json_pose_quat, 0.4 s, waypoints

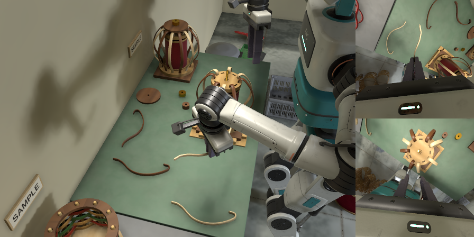R 292 -35 289, -7 15 -99, 29 -94 -16, 39. L 409 345 215, -3 -32 -95, 55 -80 25, 4. Base. Camera 412 1019 958, 10 -73 -68, -99 -13 -1
{"right": {"position": [0.292, -0.035, 0.289], "rotation": [0.079, -0.985, -0.150, 0.023], "gripper": 0.039}, "left": {"position": [0.409, 0.345, 0.215], "rotation": [0.151, 0.946, 0.280, -0.061], "gripper": 0.004}, "base": [0.000, 0.000, 0.000]}

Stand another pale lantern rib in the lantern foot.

{"right": {"position": [0.348, -0.019, 0.365], "rotation": [0.291, -0.955, -0.055, 0.026]}, "left": {"position": [0.383, 0.207, 0.283], "rotation": [0.228, 0.845, 0.460, -0.148], "gripper": 0.000}}
